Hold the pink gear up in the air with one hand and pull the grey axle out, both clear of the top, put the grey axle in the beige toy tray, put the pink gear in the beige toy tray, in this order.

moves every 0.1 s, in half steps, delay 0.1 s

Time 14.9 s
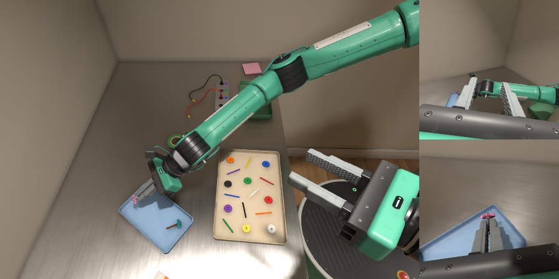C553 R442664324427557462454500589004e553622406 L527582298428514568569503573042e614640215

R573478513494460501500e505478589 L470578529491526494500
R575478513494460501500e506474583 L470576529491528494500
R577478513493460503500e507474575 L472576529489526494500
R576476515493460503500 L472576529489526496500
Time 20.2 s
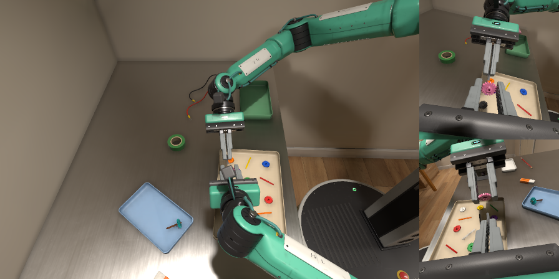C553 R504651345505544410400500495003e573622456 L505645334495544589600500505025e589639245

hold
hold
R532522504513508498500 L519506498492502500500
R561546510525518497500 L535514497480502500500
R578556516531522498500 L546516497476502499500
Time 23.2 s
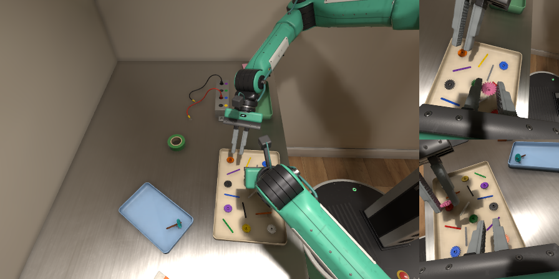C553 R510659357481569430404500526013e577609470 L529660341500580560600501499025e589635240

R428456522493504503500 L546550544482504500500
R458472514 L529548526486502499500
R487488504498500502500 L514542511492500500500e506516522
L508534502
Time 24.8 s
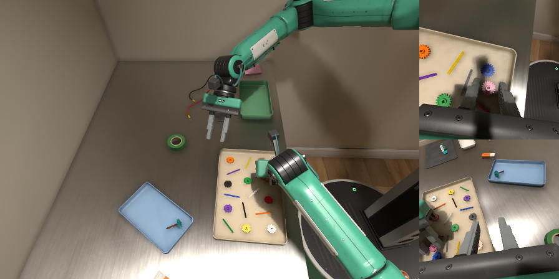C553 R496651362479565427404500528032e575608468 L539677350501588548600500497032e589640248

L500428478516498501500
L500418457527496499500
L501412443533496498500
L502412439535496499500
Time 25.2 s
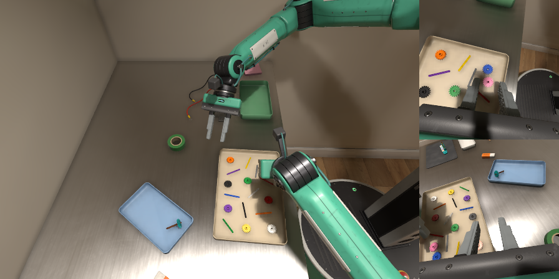C553 R496651362479565427404500528032e575608468 L538662345500580559600500500032e591638241

L502416439535496501500
L501424443533496500500
L501452464520498500500
hold
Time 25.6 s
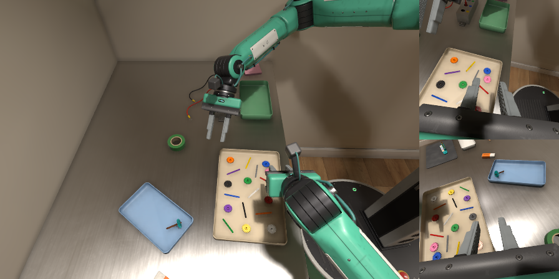C553 R496651362479565427404500528032e575608468 L538645333498565576600500503032e599638228

L502496500
hold
hold
hold
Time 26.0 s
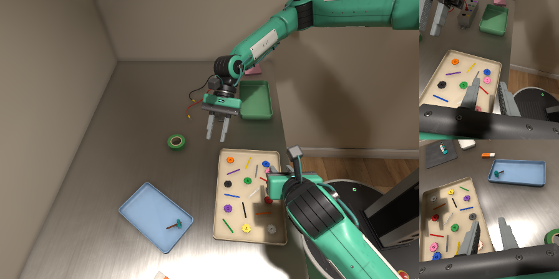C553 R496651362479565427404500528032e575608468 L538645333498564577600500502032e600638227

hold
hold
hold
hold
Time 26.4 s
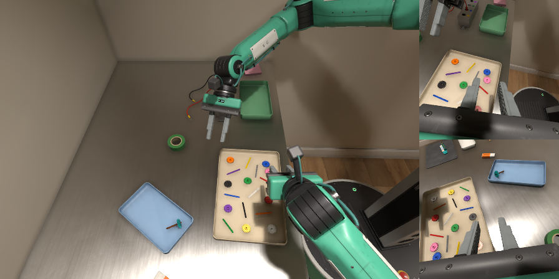C553 R496651362479565427404500528032e575608468 L538645332498564577600500502032e600638227

hold
hold
hold
hold
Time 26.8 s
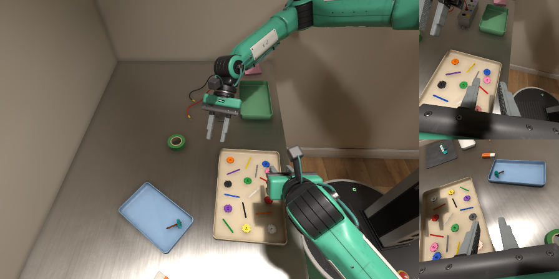C553 R496651362479565427404500528032e575608468 L538645333498564577600500502032e600638227

done
